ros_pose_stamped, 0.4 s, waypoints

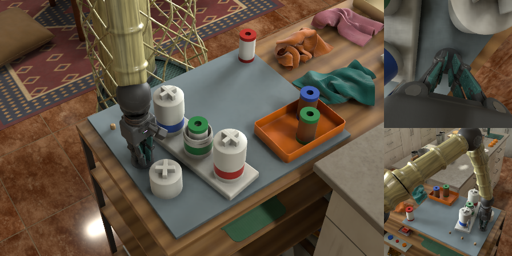R 575 -680 840, -1 0 -100, -16 -99 0, 13. Camera 1242 -1319 1940, -41 53 -74, 81 59 -2
pose: {position: {x: 0.5752, y: -0.6800, z: 0.8405}, orientation: {x: -0.997, y: 0.082, z: 0.006, w: 0.002}}
gripper: {position: 0.0133}

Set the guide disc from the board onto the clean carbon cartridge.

pose: {position: {x: 0.5757, y: -0.6795, z: 0.8594}, orientation: {x: -0.997, y: 0.081, z: 0.005, w: 0.001}}
gripper: {position: 0.0066}
